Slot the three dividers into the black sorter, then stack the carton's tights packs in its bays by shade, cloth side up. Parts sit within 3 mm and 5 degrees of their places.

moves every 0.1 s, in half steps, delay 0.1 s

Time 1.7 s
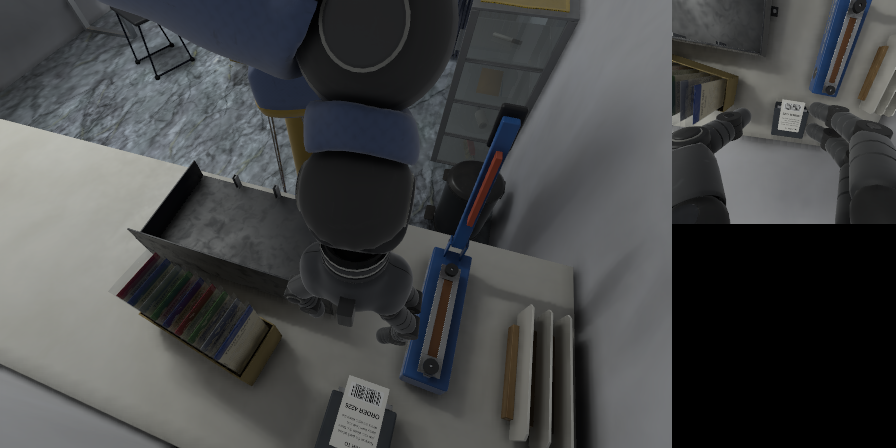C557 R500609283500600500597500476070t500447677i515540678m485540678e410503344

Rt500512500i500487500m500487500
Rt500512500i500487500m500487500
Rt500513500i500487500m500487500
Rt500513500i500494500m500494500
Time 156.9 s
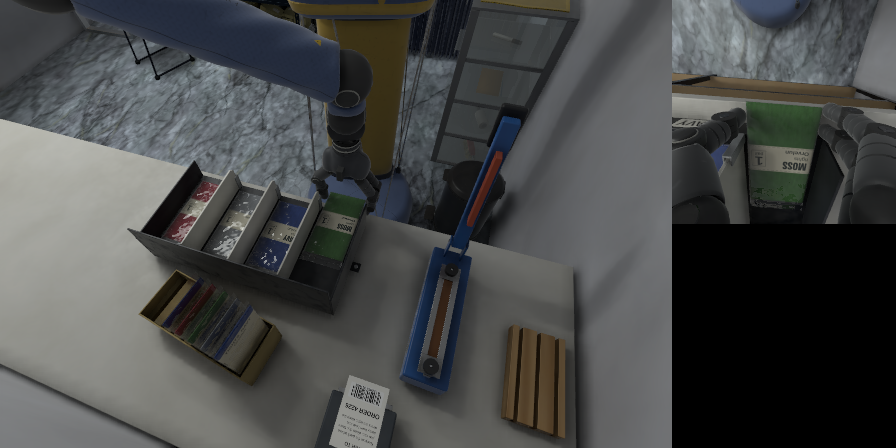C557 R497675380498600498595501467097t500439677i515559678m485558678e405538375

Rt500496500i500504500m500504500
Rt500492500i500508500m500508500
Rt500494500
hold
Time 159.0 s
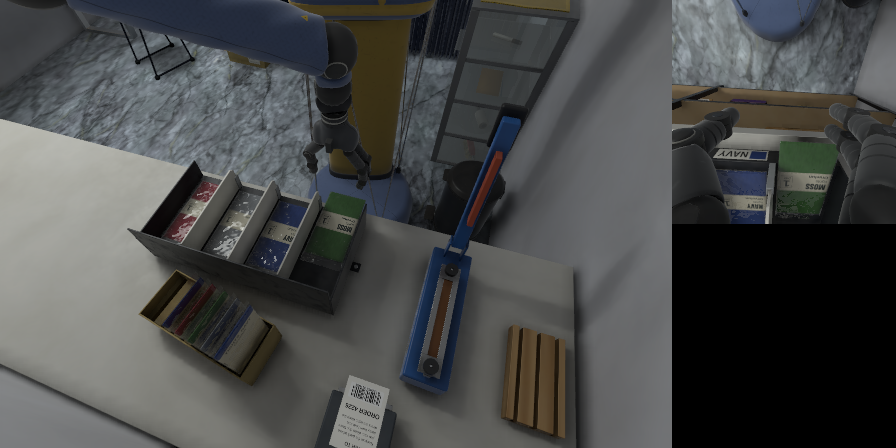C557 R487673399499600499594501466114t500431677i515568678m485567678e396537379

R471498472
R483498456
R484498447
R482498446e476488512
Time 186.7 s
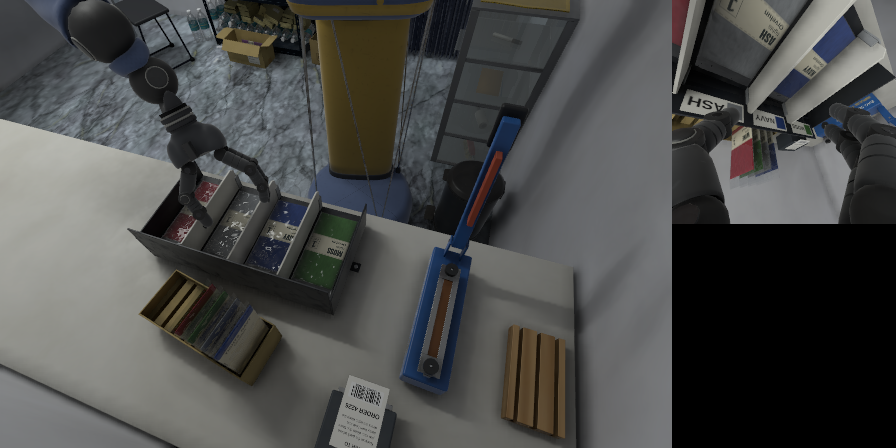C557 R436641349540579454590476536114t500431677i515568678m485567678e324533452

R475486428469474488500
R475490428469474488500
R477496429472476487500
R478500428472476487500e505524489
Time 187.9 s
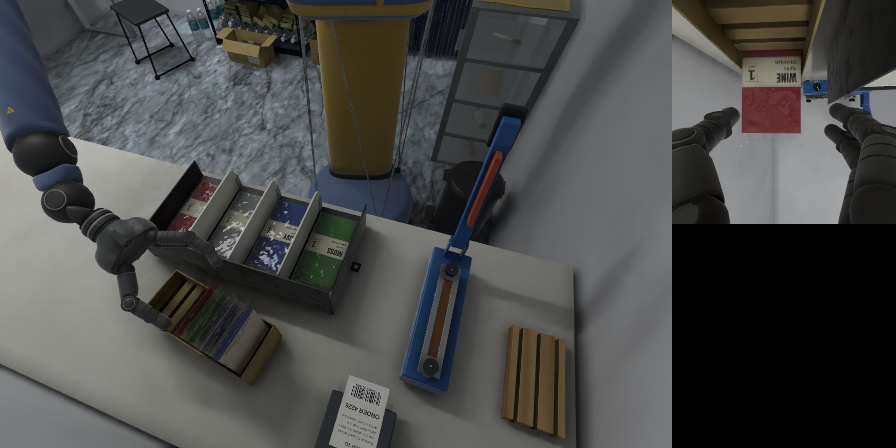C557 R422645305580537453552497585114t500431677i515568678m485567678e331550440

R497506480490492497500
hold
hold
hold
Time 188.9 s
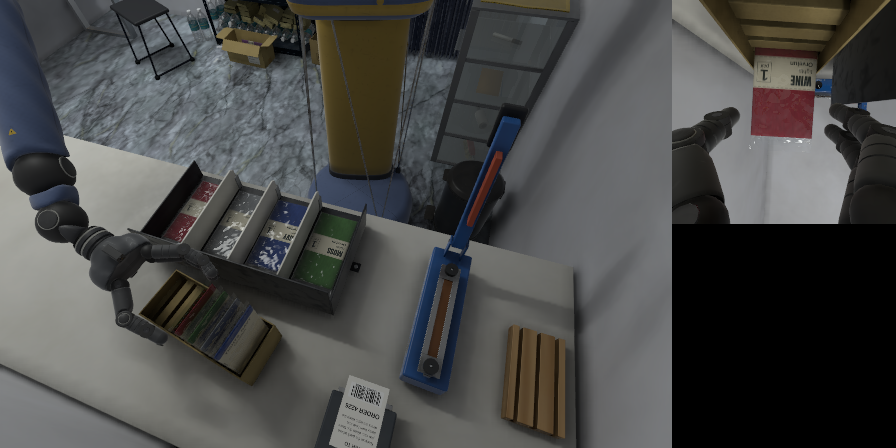C557 R421646302582534454549500587114t500431677i515568678m485567678e333553437

hold
R506498499
R511500498
R520504492498500499500
R527506490500500497500
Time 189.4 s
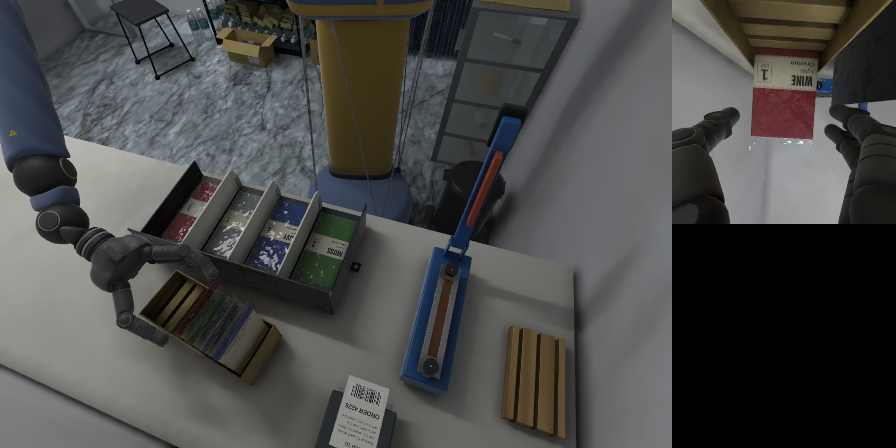C557 R423646301582534454549500587114t500431677i515568678m485567678e334554435

R532508486500500497500
R529508487
R523506492498500499500
R515502496
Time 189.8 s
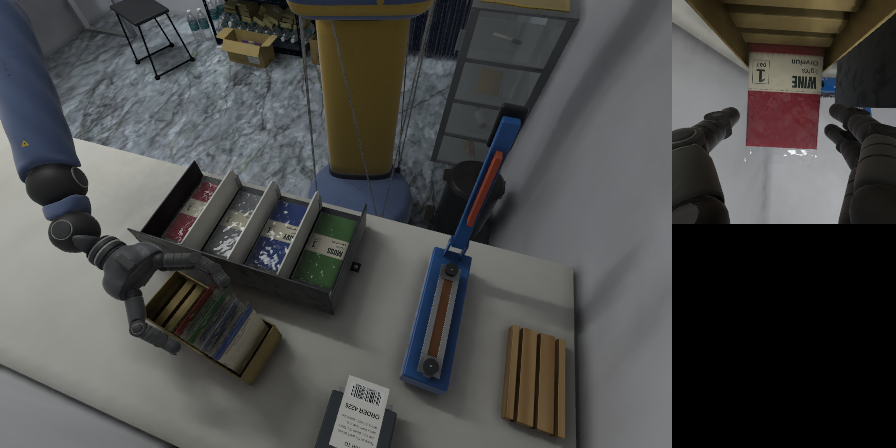C557 R428648298583533454549499587114t500431677i515568678m485567678e337557432

hold
R504496501
Rt500505500i500495500m500497500
Rt500513500i500488500m500489500
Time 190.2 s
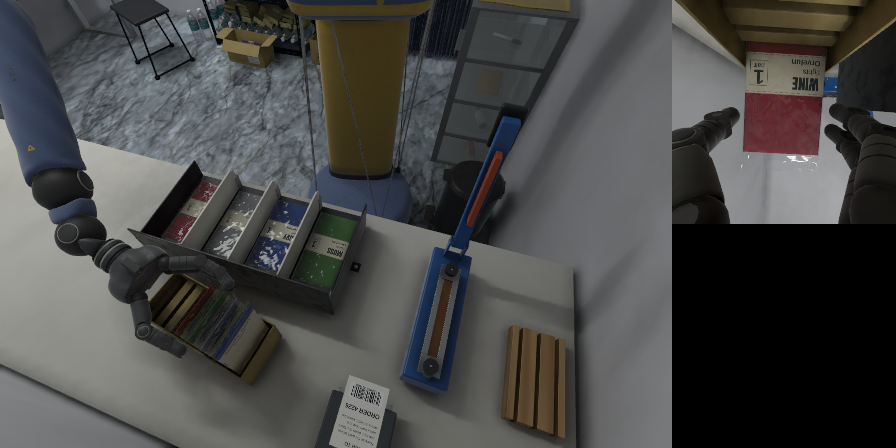C557 R429649297583532454549500587114t500431677i515568678m485567678e337558431

Ri500488500
Ri500488500m500489500
Rt500494500i500499500m500501500
Rt500498500i500496500m500501500
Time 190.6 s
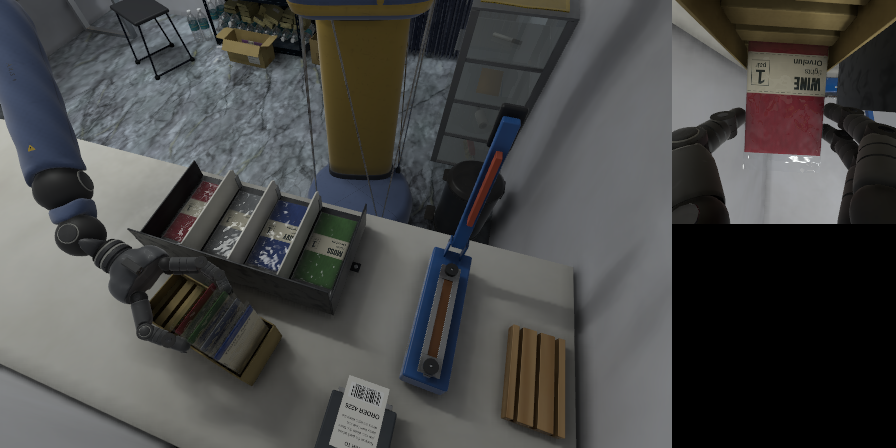C557 R430649297583532454549500587095t500440677i515559678m485557678e337558431

Rt500504500i500494500m500497500
Rt500511500i500489500m500491500
Rt500511500i500489500m500490500
Rt500511500i500488500
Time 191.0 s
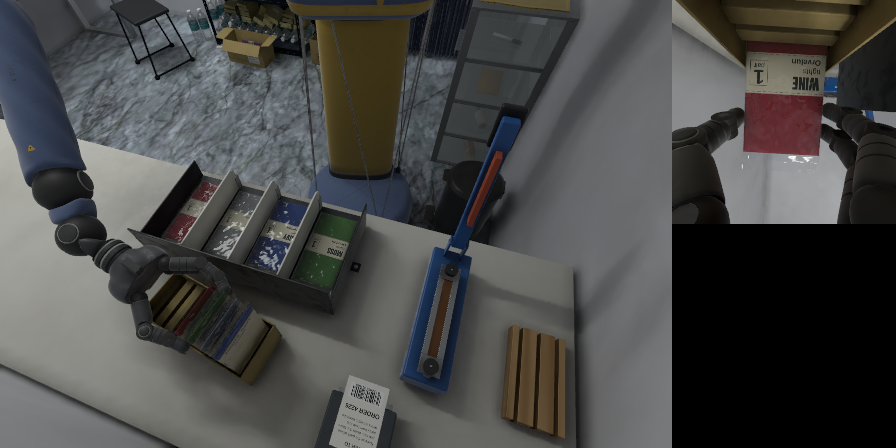C557 R429649297583532454549500587093t500439677i515556678m485553678e337558431

Ri500488500
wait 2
R502486501
R502472501
R502446501e492474504
R503424502e488462506
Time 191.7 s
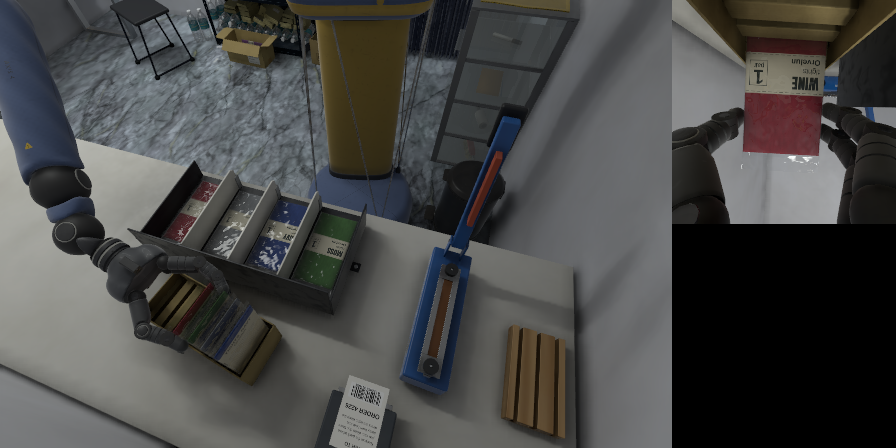C557 R429647297583532454549499587093t500439677i515556678m485553678e337557432

R500408503502502501500
R500400507504502501500
R496404512508504503500
R493418517513508507500
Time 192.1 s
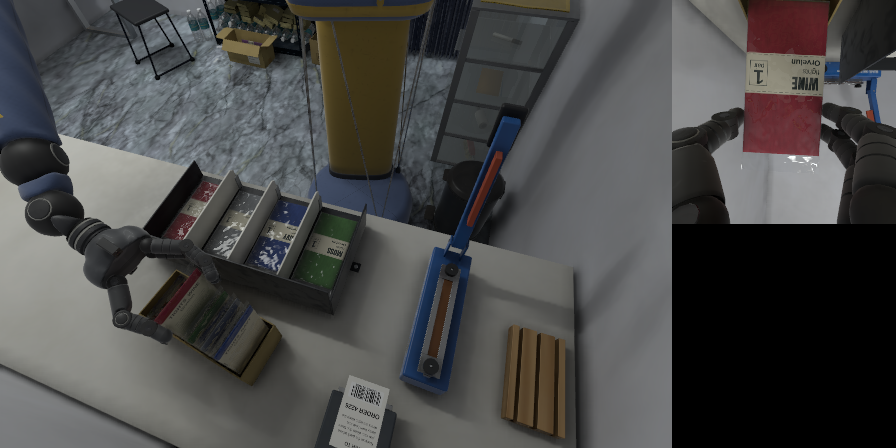C557 R429627298582533453550498586093t500439677i515556678m485553678e331544438

R489434522519512508500e481448526
R486446527525514510500
R482454532529516511500
R481460533531518512500
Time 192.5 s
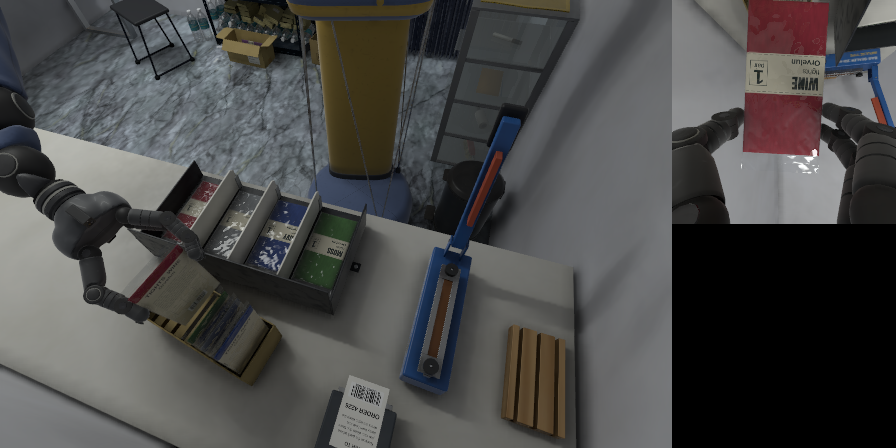C557 R426616302576543451558491581093t500439677i515556678m485553678e328536443

R481466533532518513500
R483474534532518513500
R485482534532518513500
R487490535531520515500
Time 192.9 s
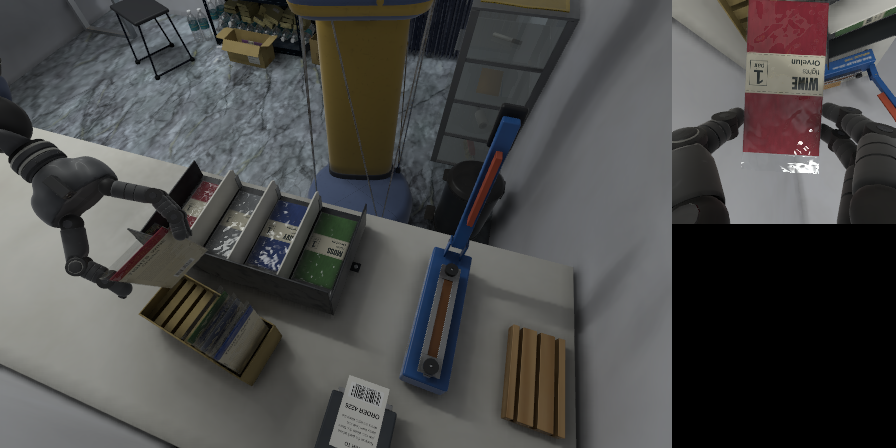C557 R421610310564561453571478567093t500439677i515556678m485553678e325525449

R487498535531520515500e506466492
R490504537532520513500e512466484
R492512536532520513500e512472479
R493520537532520513500e517476473
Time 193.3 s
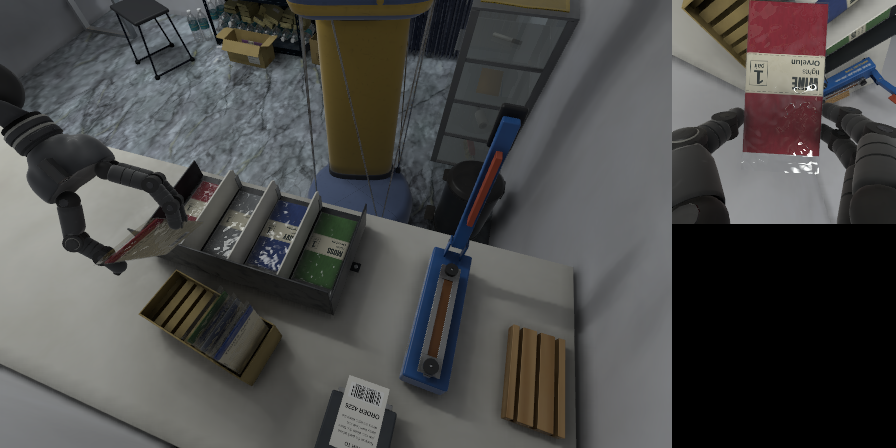C557 R418610317552576460582471550093t500439677i515556678m485553678e327519447

R494522535532520513500
R494524535532520513500
R493526537531520515500
R492526536531520515500
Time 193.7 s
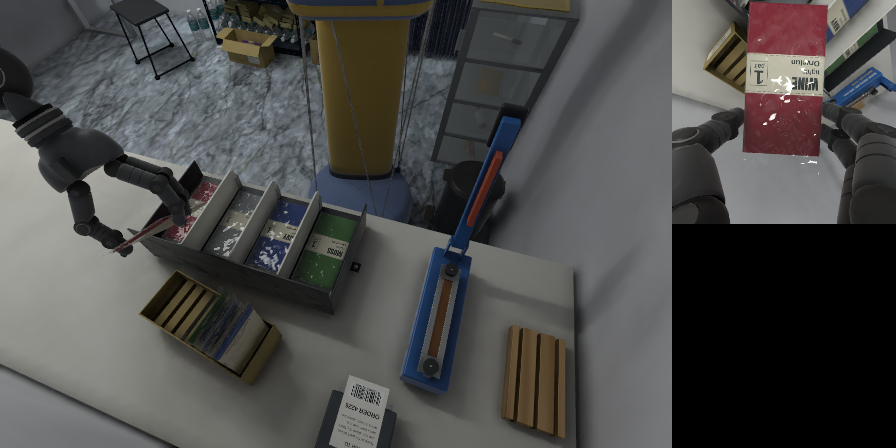C557 R416616325540587471590469530093t500439677i515556678m485553678e330514441

R493528534532520513500
R494530535532520513500
R494534535532520513500e533488450
R494536535531520512500e536488450
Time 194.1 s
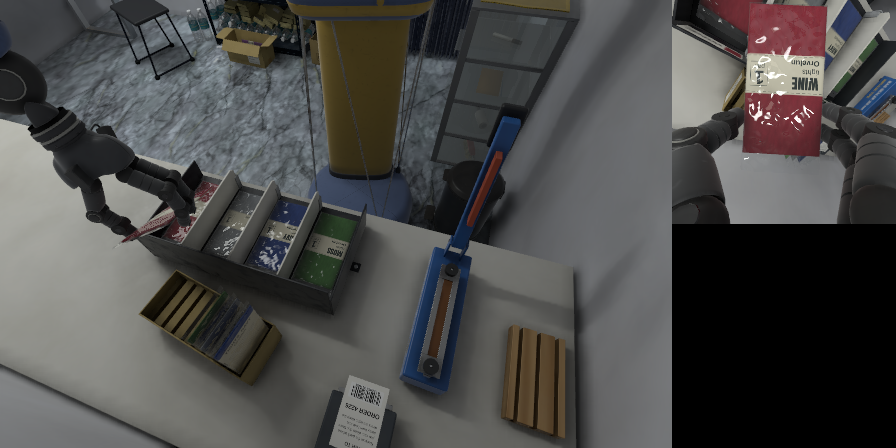C557 R413622331530594484595472512093t500439677i515556678m485553678e334512435

R493540534531520512500e539498446
R493542537532520513500
R492544536531520515500
R493544534531520515500
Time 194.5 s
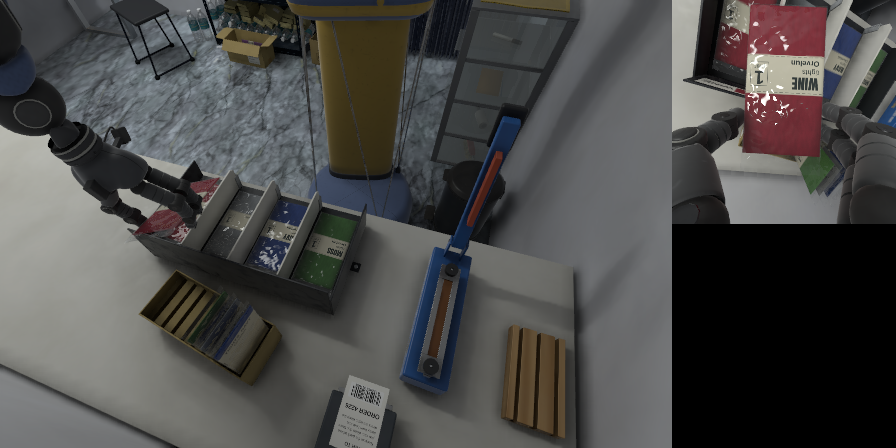C557 R411630339521598502598479492093t500439677i515556678m485553678e340511426

R493546534531520512500
R493544534531520512500
R492540531526518511500
R493532527522514511500
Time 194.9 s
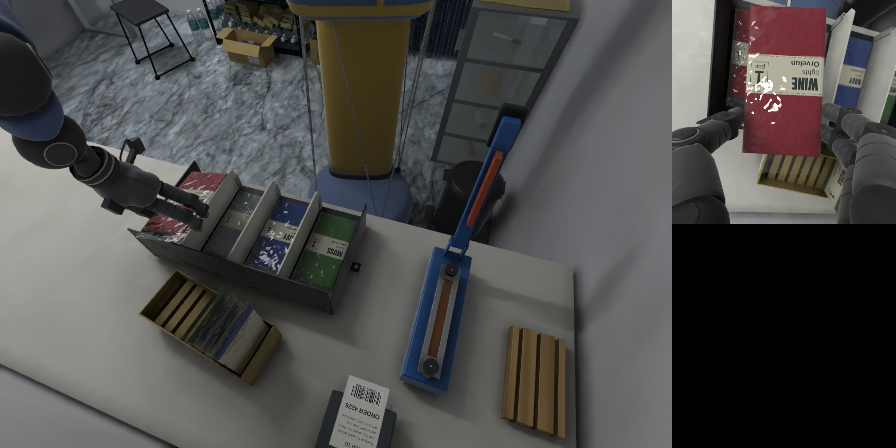C557 R409641347514596523596493473093t500439677i515556678m485552678e349516414

R496522522517510507500e527512470
R499512514511506505500
R501504506
hold
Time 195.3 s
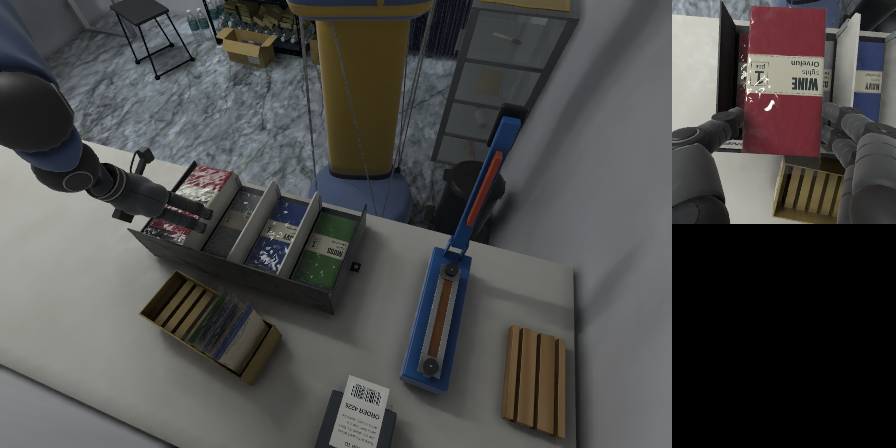C557 R408646351511594532594500466093t500439677i515556678m485552678e353517410

hold
hold
R503502502
R503508502499502502500
R503518502
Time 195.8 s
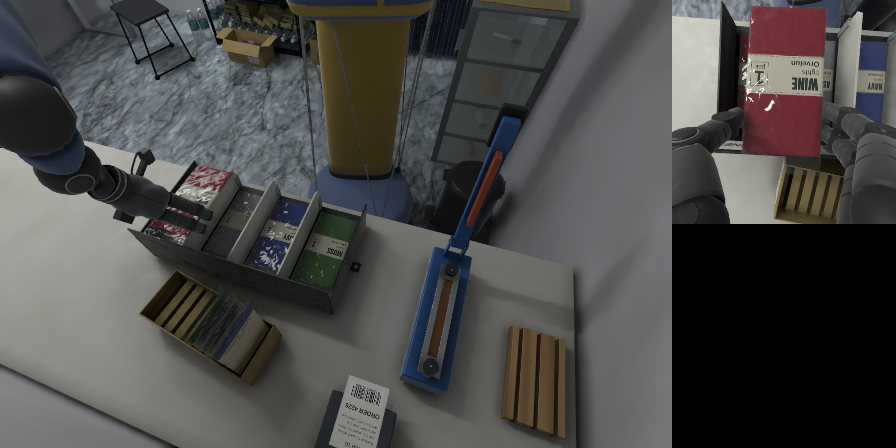C557 R407646351511594532594500466093t500439677i515556678m485552678e353517410

R503526502499502504500
R503528502
R503524502
R503514502497500500500
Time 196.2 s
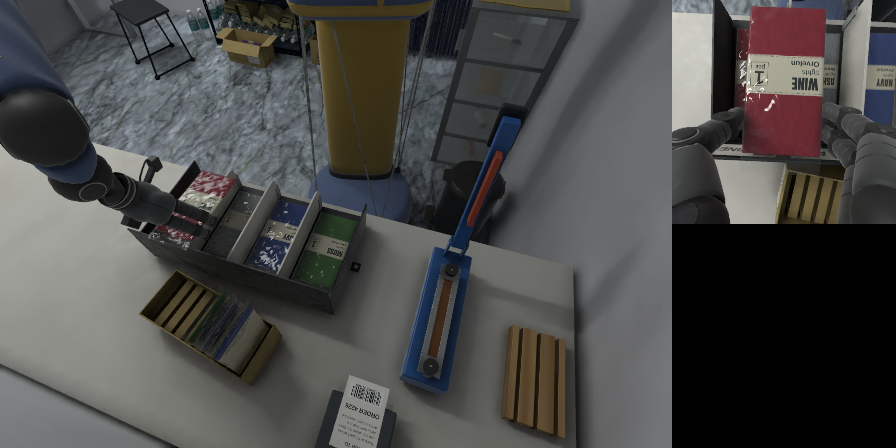C557 R408653350510594532594503465093t500439677i515556678m485552678e354521408

R503508502t500509500i500491500m500497500
Rt500503500i500497500m500499500
Rt500499500i500501500m500501500
Rt500498500i500502500m500503500
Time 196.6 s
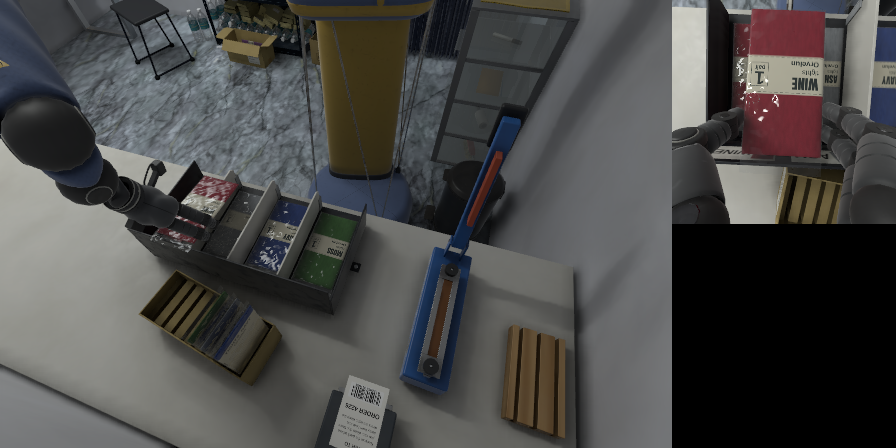C557 R408654350509595531594503465093t500439677i515557678m485552678e354522409

Rt500497500i500503500m500504500
Rt500496500i500504500m500505500
Rt500491500i500509500m500513500
Rt500495500
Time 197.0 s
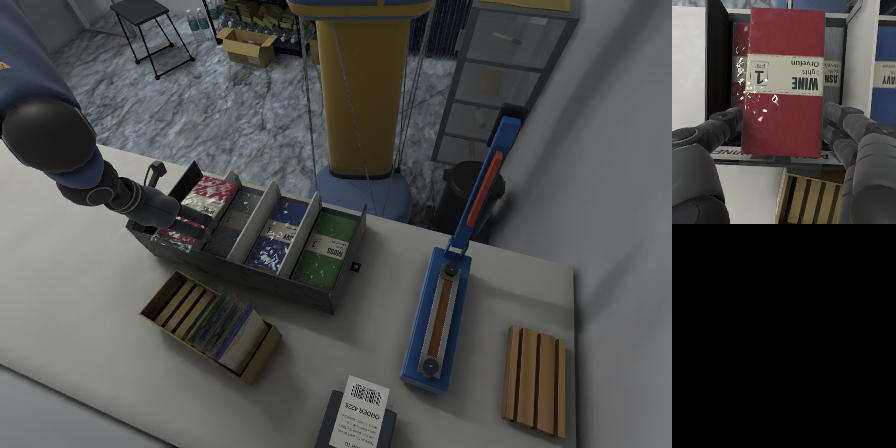C557 R408655350509595531594502465101t500435677i515560678m485556679e353522409

hold
hold
hold
hold
R502496504
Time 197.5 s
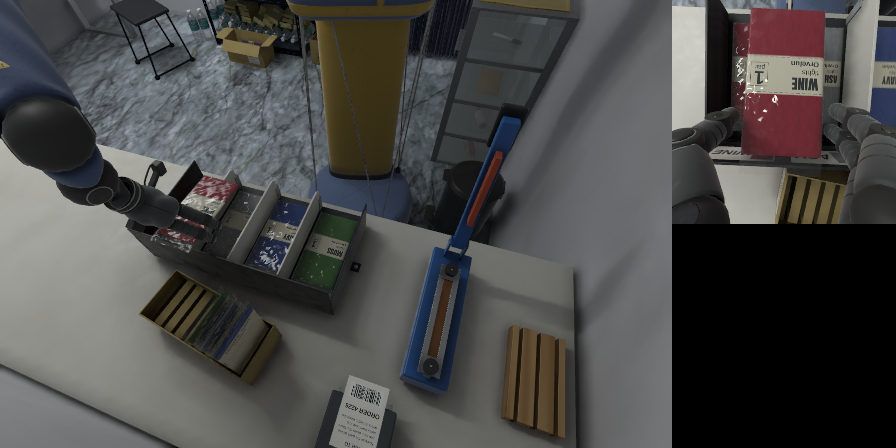C557 R408655350509595531594502465113t500431677i515567678m485567679e353522409

R504490505
R504480508
R505468513499500502500
R508462520496500502500e484476518
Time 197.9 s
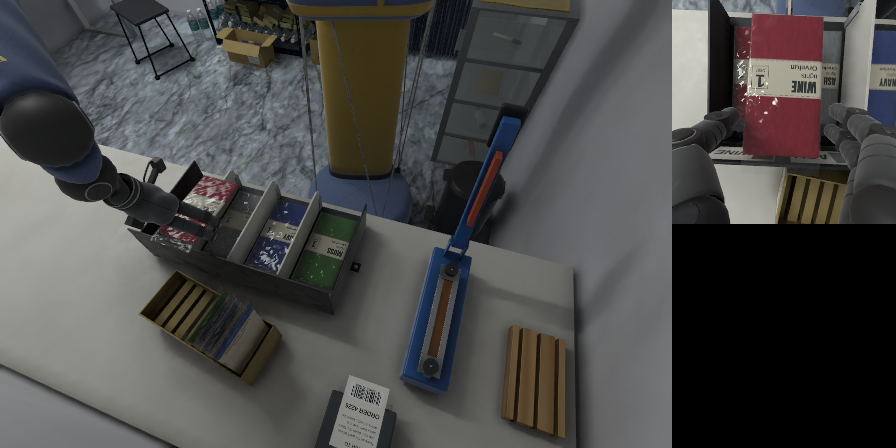C557 R408652351509595531594502465113t500431677i515567678m485567679e353521409

R513468534487500505500
R519482546477498508500
R522494555469498509500
R524500556463498510500
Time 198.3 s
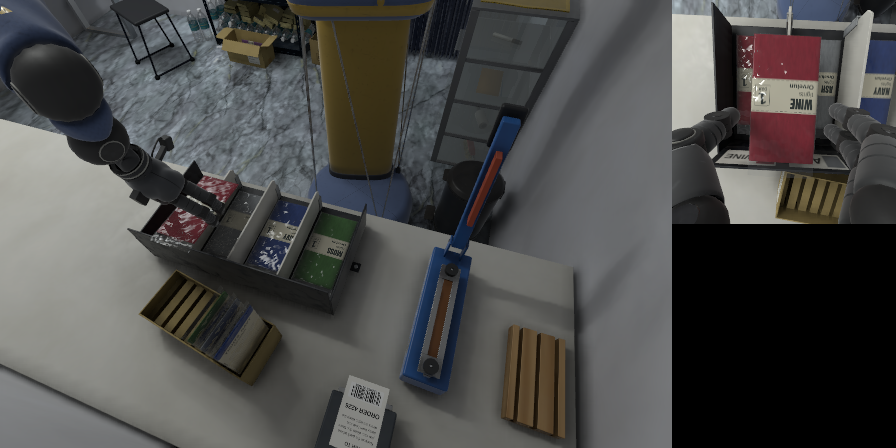C557 R411648360503599516594502466113t500431677i515567678m485567679e344517420

R524504559463498510500
R527506559466498510500e466508544
R525508557473500507500e478510531
R524510556482500504500
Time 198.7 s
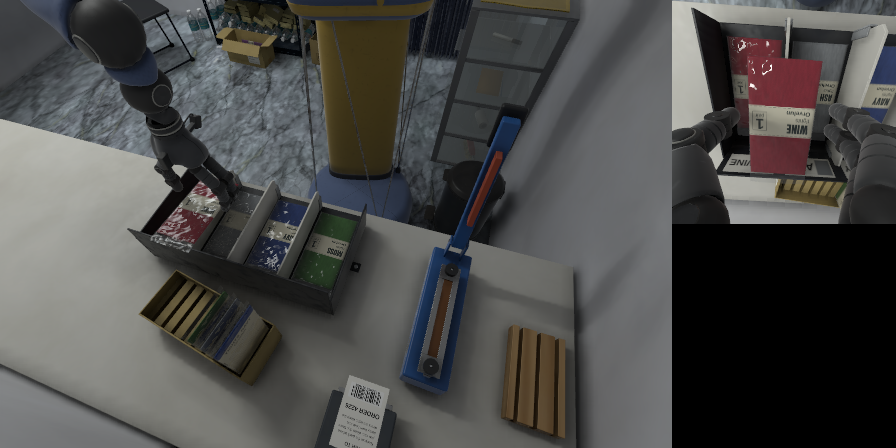C557 R415649369496600494594501466113t500431677i515567678m485567679e338518427

R520512551
R517512544
R513508534
R509502521
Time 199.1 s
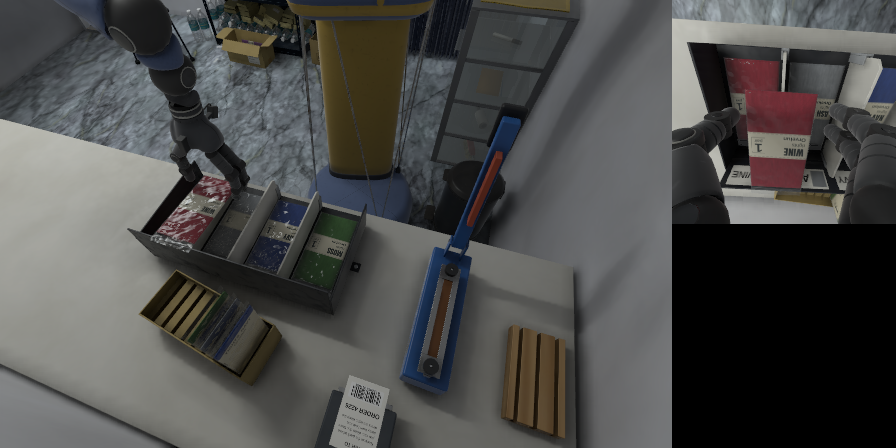C557 R419652379495599489594501466113t500431677i515567678m485567679e336520430

R505498511
R504498505
hold
hold
R502500501
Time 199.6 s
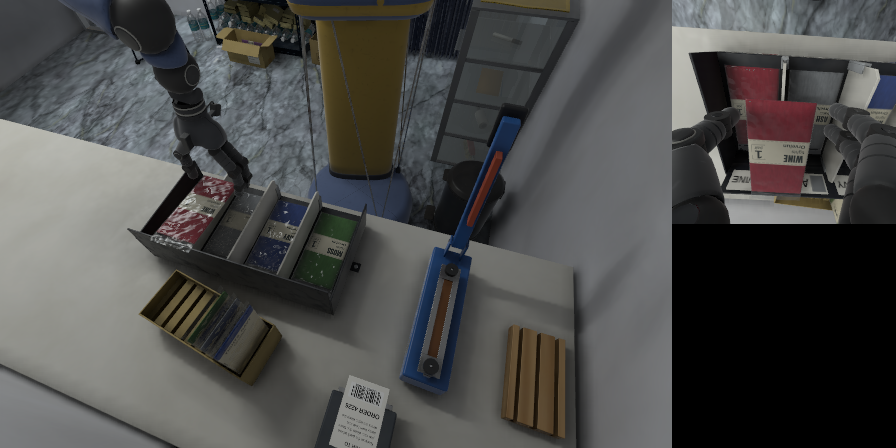C557 R419653381495599489594501466113t500431677i515567678m485567679e336521430

R500504500
R499510502
R497512500500502500500
R499510502
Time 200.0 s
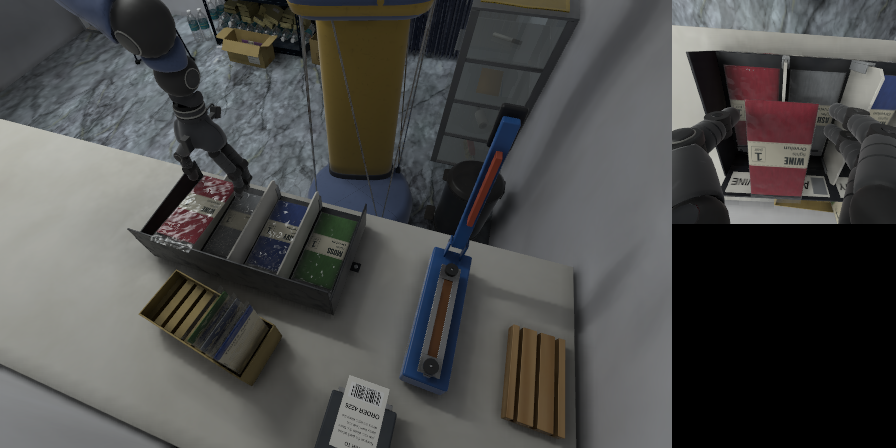C557 R419655381495599489594501466113t500431677i515567678m485567679e336522430

R499504502
R500500503
R502498501
Rt500506500i500496500m500497500e498496503
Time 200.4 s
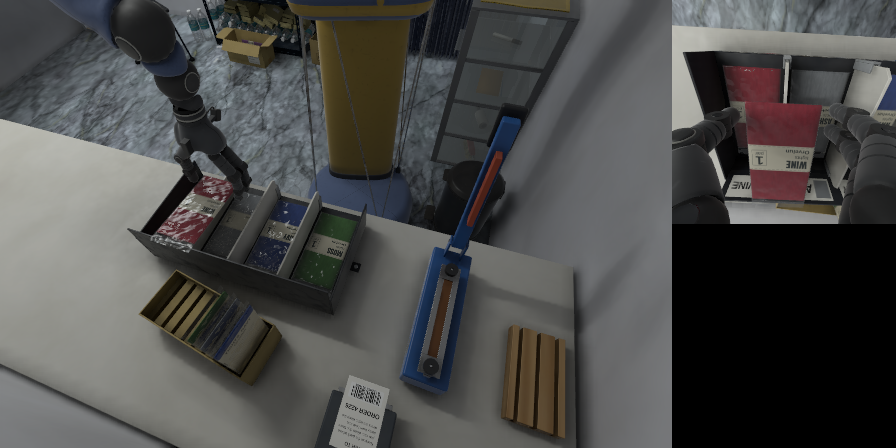C557 R418656381495599489594501465113t500431677i515567678m485567679e336523430

Rt500513500i500488500m500489500
Ri500488500
Ri500488500m500489500
Rt500495500i500499500m500501500
